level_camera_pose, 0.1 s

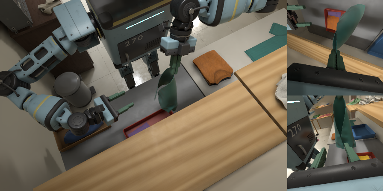R -111 686 260, 78 28 56, 58 0 -81, 55. L 77 573 326, -10 84 -53, 90 30 31, 2. Base. Camera 1045, -5 93 37, 100 6 0
R472672315578528556558500419055 L519643332490584447590530531002 B500500500

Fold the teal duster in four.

L519643332490584447590530531003
